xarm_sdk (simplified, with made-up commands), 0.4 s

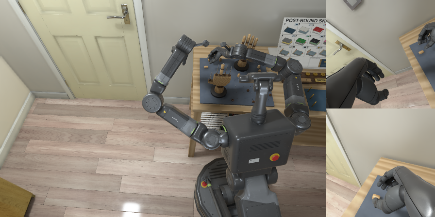R 680 54 869, 6 61 -79, 99 -15 -4, 29, tips 15 25 124, 21 69 126, 4 69 125, -13 69 121, -28 71 109. L 545 269 1035, 0 0 -100, -100 0 0, 29, tips 15 -25 124, 21 -69 125, 4 -69 125, -12 -70 122, -28 -72 109. Base. Camera -347 490 1917, 56 -6 -83, -16 -99 -4
right.set_servo_cartesian([680.2, 54.0, 869.0, -177.3, -37.5, 80.0])
right.set_gripper_position(255)
right.move_thumb(15.0, 24.9, 124.2)
right.move_index(21.0, 68.6, 125.7)
right.move_middle(4.2, 68.8, 125.2)
right.move_ring(-12.5, 69.4, 121.3)
right.move_little(-28.0, 71.2, 109.5)
left.set_servo_cartesian([545.1, 268.9, 1034.7, 179.9, -0.2, -90.1])
left.set_gripper_position(256)
left.move_thumb(14.9, -25.0, 124.5)
left.move_index(20.8, -69.1, 125.4)
left.move_middle(4.3, -68.7, 125.0)
left.move_ring(-12.4, -69.7, 121.6)
left.move_little(-27.7, -71.7, 109.0)
base.move(0.0, 0.0, 0.0)

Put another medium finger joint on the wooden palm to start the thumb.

right.set_servo_cartesian([688.9, 61.1, 846.0, -177.3, -40.1, 78.9])
right.move_thumb(15.1, 24.7, 124.3)
right.move_middle(4.2, 68.5, 125.7)
right.move_ring(-12.5, 69.5, 121.2)
right.move_little(-28.0, 71.4, 109.5)
left.set_servo_cartesian([544.9, 268.6, 1035.4, 179.9, -0.1, -90.1])
left.move_thumb(15.0, -25.0, 124.5)
left.move_middle(4.3, -68.6, 125.0)
left.move_ring(-12.4, -69.7, 121.7)
left.move_little(-27.6, -71.5, 109.0)
base.move(0.1, 0.2, 0.0)
